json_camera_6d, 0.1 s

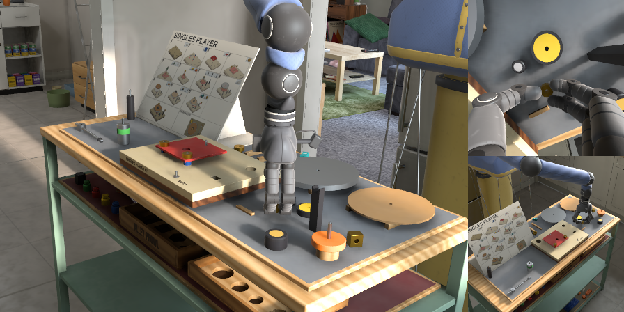R 82 104 1144, -3 94 34, 6 34 -94, 11, tips 0 -19 158, 15 16 161, -15 14 161. Base. Camera 500, 3 -94 -33
{"arm": {"position": [0.082, 0.104, 1.144], "rotation": [0.998, 0.004, 0.063, 0.058, 0.340, -0.939], "gripper": 0.011, "thumb": [0.000, -0.019, 0.158], "index": [0.015, 0.016, 0.161], "middle": [-0.015, 0.014, 0.161]}, "base": [0.000, 0.000, 0.000]}

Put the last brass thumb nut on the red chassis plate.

{"arm": {"position": [0.080, 0.083, 1.142], "rotation": [0.988, -0.029, 0.153, 0.154, 0.339, -0.928], "gripper": 0.000, "thumb": [0.000, -0.011, 0.155], "index": [0.015, 0.007, 0.157], "middle": [-0.015, 0.006, 0.157]}, "base": [0.000, 0.000, 0.000]}
